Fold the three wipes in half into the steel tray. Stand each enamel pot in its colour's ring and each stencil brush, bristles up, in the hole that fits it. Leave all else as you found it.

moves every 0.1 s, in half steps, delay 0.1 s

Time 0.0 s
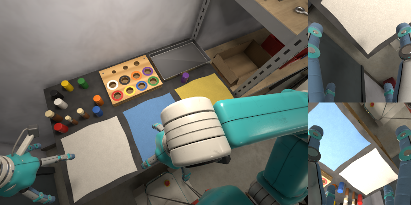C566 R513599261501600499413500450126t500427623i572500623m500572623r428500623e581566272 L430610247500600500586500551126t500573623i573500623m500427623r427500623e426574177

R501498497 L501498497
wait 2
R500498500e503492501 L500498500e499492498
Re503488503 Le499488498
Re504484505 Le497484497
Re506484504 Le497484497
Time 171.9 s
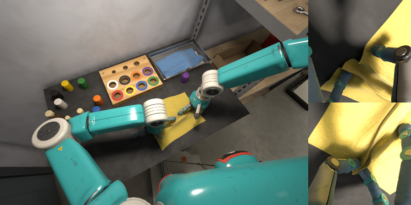C566 R553660315498600497458502591000t500492620i576500622m500506619r422500620e599551305 L505660290502600502458499591046t500531622i596500609m500472621r404500609e434610269

L495504508
L497502503i495500504m500509498r505500504
L497502503t500497501i495500504m500501501r505500504
L497504503t500500502i494500504m500497503r506500504
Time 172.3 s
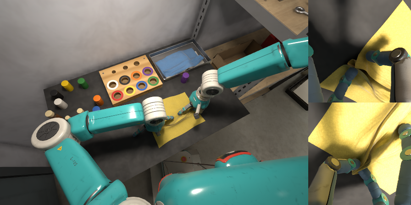C566 R553660315498600497458502591000t500492620i576500622m500506619r422500620e599551305 L504660292502600502457499590019t500521619i590500614m500488617r410500614e434610269

Lt500502502m500495503
Lt500503503i499500500m500496503r501500501
Li500500499m500496503r500500499
Li502500499m500495503r499500499
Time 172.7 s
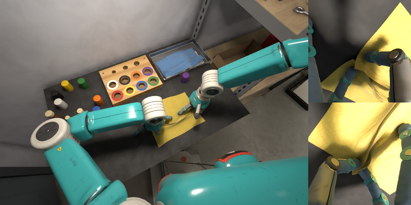C566 R553660315498600497458502591000t500492620i576500622m500506619r422500620e599551305 L504660292502600502457499590020t500519620i585500617m500486620r414500617e434610269

Li503500498r497500498
Li504500497r495500497
Li504500497r496500497
Li504500497r497500497
L498506501t500506503i504500497m500493503r497500497
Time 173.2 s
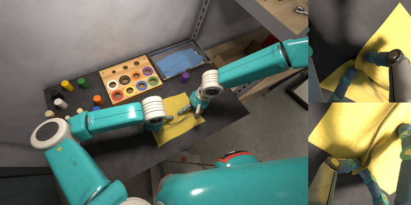C566 R553660315498600497458502591000t500492620i576500622m500506619r422500620e599551305 L504660292502600502457499590020t500519621i589500614m500486620r410500614e434610269

L499506503t500511503i504500497m500487503r495500496
L497506503t500516503i505500496m500481503r494500495
L498506505t500517503m500480503
L496506506t500518503m500479503
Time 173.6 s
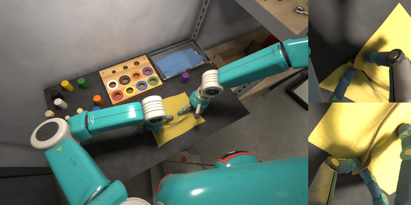C566 R553660315498600497458502591000t500492620i576500622m500506619r422500620e599551305 L503660293502600502457499590029t500522621i594500610m500480620r408500612e434610269

L496506506t500518503m500479503r497500497
L496508506t500518502m500479502
Lt500516502m500480502r497500497
L497508503t500515502m500480502
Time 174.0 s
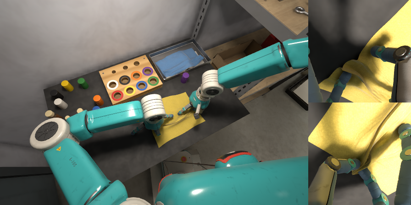C566 R553660315498600497458502591000t500492620i576500622m500506619r422500620e599551305 L503660294502600502457499590050t500533622i596500609m500469621r408500612e434609269

L496508506t500513502m500482503r494500495
L497506503t500506502m500492503r496500496
L498504501t500496500i498500501m500506501r498500498
L498504501t500488498i495500504m500515498r502500502
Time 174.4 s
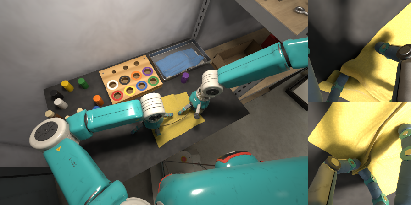C566 R553660315498600497458502591000t500492620i576500622m500506619r422500620e599551305 L503660294502600502457499590061t500539623i595500609m500465622r407500611e434609269

L498504501t500485496i495500504m500519495r504500503
Lt500487497i495500504m500518495r505500504
L498500501t500494499i495500504m500510498r505500504
Lt500498501i494500504m500501502r505500504
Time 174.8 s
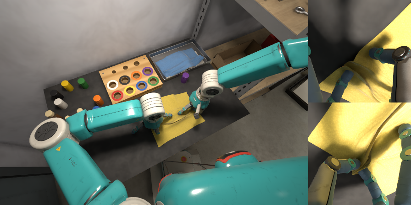C566 R553660315499600497458502591000t500492620i576500622m500506619r422500620e599551305 L502660294502600502457499590031t500525620i590500613m500481618r411500615e434609269

Lt500500502i494500504m500497503r502500502
Lt500501502i494500504m500496503r499500500
Li498500502r497500498
Li501500499r496500497
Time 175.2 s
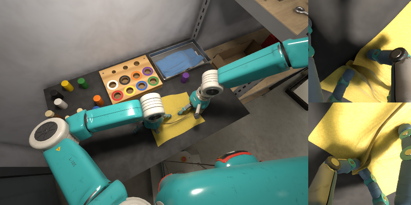C566 R553660315498600497458502591000t500492620i576500622m500506619r422500621e599551305 L502660294502600502457499590031t500524621i584500618m500479621r414500617e434609269

Lt500504501i503500498m500495501r496500497
L499502503t500514502i507500495m500485503r496500497
Lt500523502i511500492m500474502
L499500503t500525502i510500492m500472502r497500497
